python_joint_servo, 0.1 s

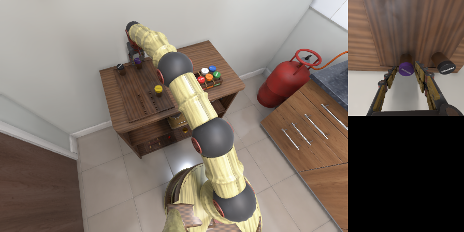R joints -27 50 15 45 0 48 0, 839 416 837, 34 18 -92, -46 89 0, 56. Torso joints 63. Camera 45 195 1535, 47 -1 -88, -2 -100 0
arm.servo_j([-0.474, 0.872, 0.255, 0.780, 0.003, 0.832, 0.001])
arm.gripper.move(0.056)
torso.move(0.063)

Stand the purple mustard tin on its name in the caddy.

arm.servo_j([-0.475, 0.870, 0.258, 0.783, 0.003, 0.826, 0.001])
